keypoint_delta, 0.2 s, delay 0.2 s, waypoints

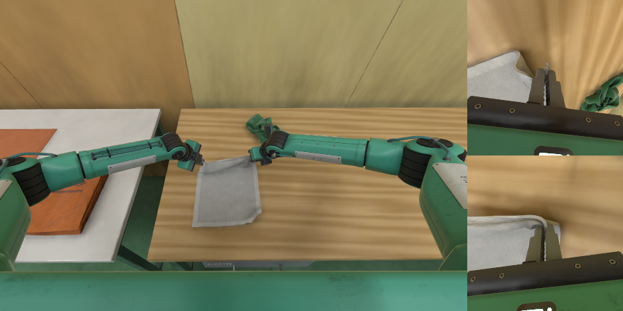R 89 707 524, -30 89 34, 94 20 29, 4. L -139 707 514, 31 89 34, 30 -43 85, 4. Base. Head 0 52. Camera 1575, 0 79 61, 100 0 0

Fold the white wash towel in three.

R501501509505501501496499498 L500501508496502497499498504 B500500500 E500500
